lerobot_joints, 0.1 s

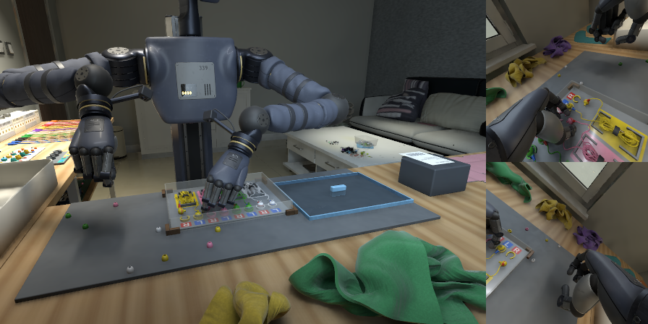R joints 69 64 -72 125 50 -76 62, 505 -242 105, 0 0 -100, 100 0 0, 11, tips 17 29 106, 17 66 108, 6 43 74, -10 40 66, -21 39 60. L joints 63 29 -80 103 54 -51 53, 503 -47 27, -19 -33 -93, -87 50 0, 10, tips 15 -29 125, 15 -65 126, 6 -44 74, -10 -41 66, -22 -39 60. Torso joints 550. Base. Camera 1110 -147 324, -91 28 -30, 29 96 -2
{"right_j1.pos": 69.2, "right_j2.pos": 63.8, "right_j3.pos": -72.1, "right_j4.pos": 124.8, "right_j5.pos": 49.7, "right_j6.pos": -75.6, "right_j7.pos": 62.1, "right_grip.pos": 11, "right_thumb_x.pos": 17.4, "right_thumb_y.pos": 28.5, "right_thumb_z.pos": 106.1, "right_index_x.pos": 17.4, "right_index_y.pos": 65.5, "right_index_z.pos": 108.1, "right_middle_x.pos": 6.5, "right_middle_y.pos": 43.2, "right_middle_z.pos": 74.4, "right_ring_x.pos": -9.6, "right_ring_y.pos": 40.3, "right_ring_z.pos": 66.4, "right_little_x.pos": -21.2, "right_little_y.pos": 39.0, "right_little_z.pos": 59.8, "left_j1.pos": 63.5, "left_j2.pos": 29.1, "left_j3.pos": -79.9, "left_j4.pos": 102.7, "left_j5.pos": 54.1, "left_j6.pos": -51.2, "left_j7.pos": 53.0, "left_grip.pos": 11, "left_thumb_x.pos": 14.9, "left_thumb_y.pos": -29.2, "left_thumb_z.pos": 124.5, "left_index_x.pos": 15.4, "left_index_y.pos": -65.1, "left_index_z.pos": 125.8, "left_middle_x.pos": 5.8, "left_middle_y.pos": -43.7, "left_middle_z.pos": 74.1, "left_ring_x.pos": -9.6, "left_ring_y.pos": -40.7, "left_ring_z.pos": 66.1, "left_little_x.pos": -21.6, "left_little_y.pos": -38.7, "left_little_z.pos": 59.7, "t1.pos": 550.2, "forward.pos": 0.0, "left.pos": 0.0, "turn_left.pos": 0.0}

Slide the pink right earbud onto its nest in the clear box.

{"right_j1.pos": 69.2, "right_j2.pos": 63.8, "right_j3.pos": -72.1, "right_j4.pos": 124.8, "right_j5.pos": 49.7, "right_j6.pos": -75.6, "right_j7.pos": 62.1, "right_grip.pos": 11, "right_thumb_x.pos": 17.2, "right_thumb_y.pos": 29.0, "right_thumb_z.pos": 105.8, "right_index_x.pos": 17.1, "right_index_y.pos": 65.3, "right_index_z.pos": 107.9, "right_middle_x.pos": 6.4, "right_middle_y.pos": 43.3, "right_middle_z.pos": 74.8, "right_ring_x.pos": -9.6, "right_ring_y.pos": 40.3, "right_ring_z.pos": 66.5, "right_little_x.pos": -20.9, "right_little_y.pos": 39.0, "right_little_z.pos": 60.2, "left_j1.pos": 63.5, "left_j2.pos": 29.1, "left_j3.pos": -79.8, "left_j4.pos": 102.8, "left_j5.pos": 54.1, "left_j6.pos": -51.2, "left_j7.pos": 53.1, "left_grip.pos": 6, "left_thumb_x.pos": 14.9, "left_thumb_y.pos": -34.2, "left_thumb_z.pos": 124.5, "left_index_x.pos": 15.4, "left_index_y.pos": -60.1, "left_index_z.pos": 125.8, "left_middle_x.pos": 5.7, "left_middle_y.pos": -43.4, "left_middle_z.pos": 74.1, "left_ring_x.pos": -9.6, "left_ring_y.pos": -40.7, "left_ring_z.pos": 66.1, "left_little_x.pos": -21.0, "left_little_y.pos": -39.5, "left_little_z.pos": 59.5, "t1.pos": 550.2, "forward.pos": 0.1, "left.pos": 0.0, "turn_left.pos": 0.0}
